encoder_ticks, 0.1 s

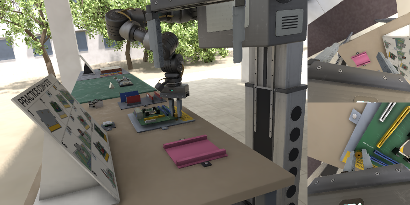R joints 85 6 -124 131 -66 -26 -5, 298 -119 36, 0 0 -100, 57 -82 0, 20. L joints 127 44 -126 103 -75 23 8, 511 370 304, 0 0 -100, 69 -73 0, 110. Torso joints 779. Base. Camera 704 664 334, -36 -90 -26, -91 40 -11
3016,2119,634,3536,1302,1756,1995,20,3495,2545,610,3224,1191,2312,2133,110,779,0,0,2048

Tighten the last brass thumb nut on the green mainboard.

3018,2115,635,3540,1297,1754,2365,14,3497,2545,610,3224,1190,2313,2133,110,778,0,0,2048
